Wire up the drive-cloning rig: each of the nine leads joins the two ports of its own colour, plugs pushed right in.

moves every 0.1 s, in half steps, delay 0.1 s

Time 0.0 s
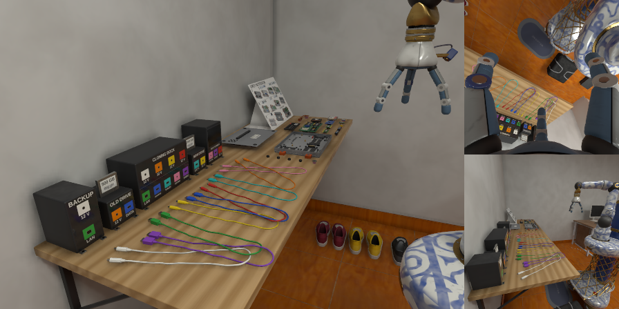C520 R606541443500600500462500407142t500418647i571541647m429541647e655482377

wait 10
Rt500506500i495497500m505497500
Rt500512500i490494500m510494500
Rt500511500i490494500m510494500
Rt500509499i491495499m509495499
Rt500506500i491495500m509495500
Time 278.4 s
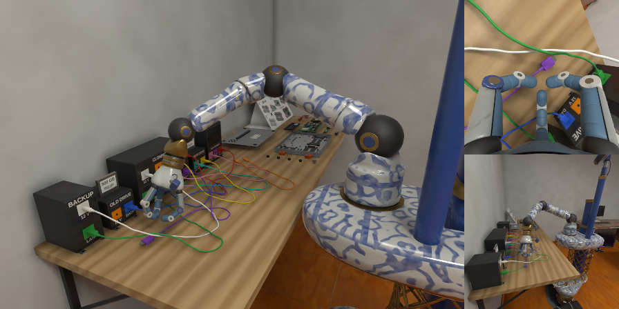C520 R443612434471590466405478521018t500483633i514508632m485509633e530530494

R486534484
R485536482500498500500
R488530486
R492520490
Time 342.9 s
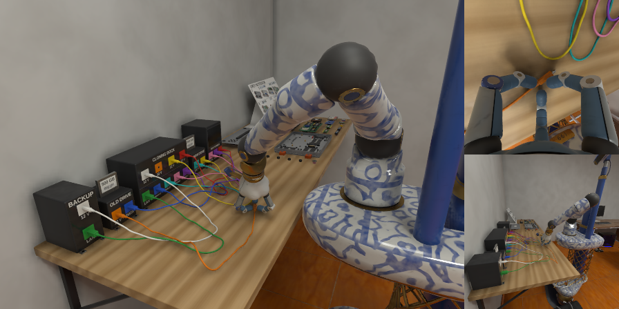C520 R511620462504591542591479536018t500483632i515509632m486508632e544513386

R499514506
R500514504
R500510504
hold
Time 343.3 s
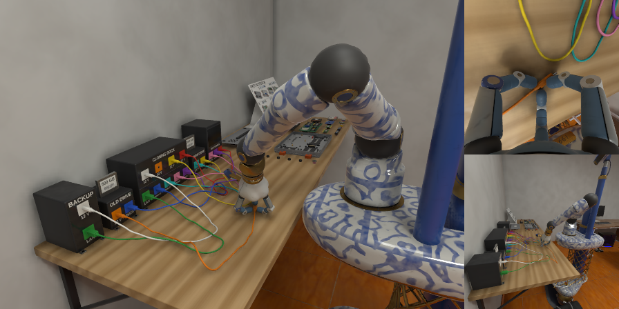C520 R511622462505591541591479536018t500483632i515509632m486508632e542514387

Rt500502501i499499501m502499501
Rt500504501i497498501m504498501
Rt500504500m504498500
Rt500505500i496498501m504498500
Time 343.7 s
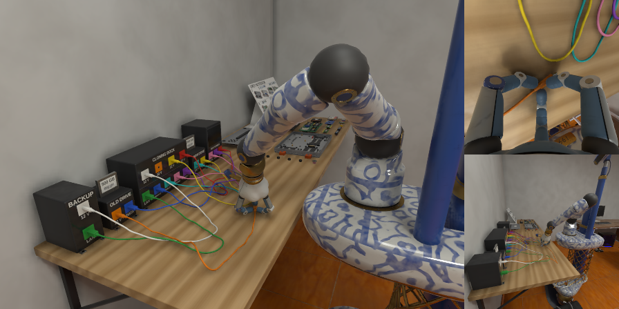C520 R511622463505591541591479536014t500486633i514508632m488507633e542514388

Ri496497500m501500499
R499508502t500499500
Rt500501499i499499499m502498498
Rt500503498i497498499m505496497
Rt500504498i497498498m506496497
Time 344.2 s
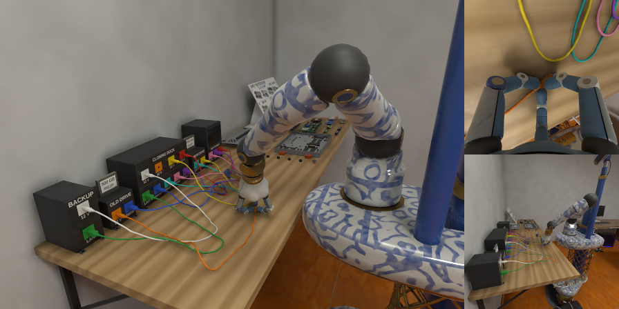C520 R511622462505591541591479536010t500488633i512507631m489507633e542514387

R500502504
R500496504
R500488504t500503498i498499500
R499484502t500502499i500500501m502498499
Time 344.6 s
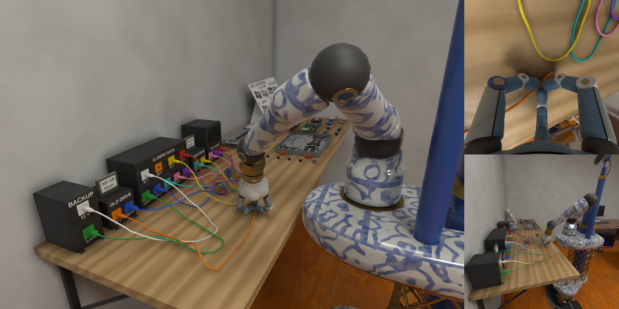C520 R511621463505591541591479536005t500489632i509505630m491506632e542513387

R499478502i501501501m501498499
R500472504500502500500
R500474504
R500480504
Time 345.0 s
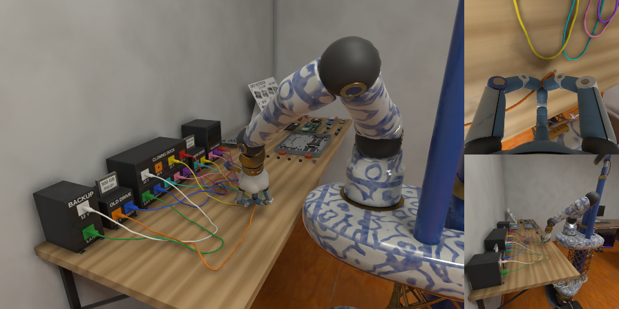C520 R511615462505591541591479535006t500489632i510506631m491506632e546511387

R498490503
hold
hold
R501502503
hold
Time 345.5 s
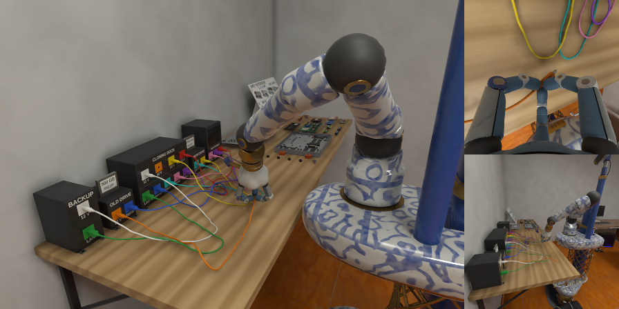C520 R511613462505591541591479535006t500489632i510506631m491506632e547510386

hold
R498504503
hold
R498504503500498500500i499499500m502496498
R492498505503490502500t500503498i498499499
R488492504508482502500m503496497
